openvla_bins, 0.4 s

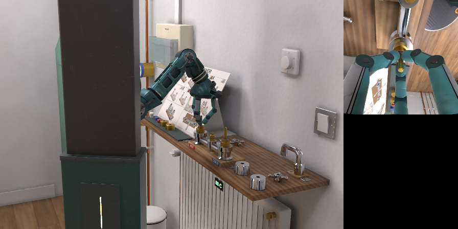R 112 22 1554, -4 96 28, -100 -3 -4, 8, tips 0 -11 152, 9 5 152, -13 8 152. Base. Camera 1458, 0 -97 -24

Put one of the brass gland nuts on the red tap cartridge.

128 128 128 128 128 128 94 128 110 128 144 137 128 113 137 128 128 128 128
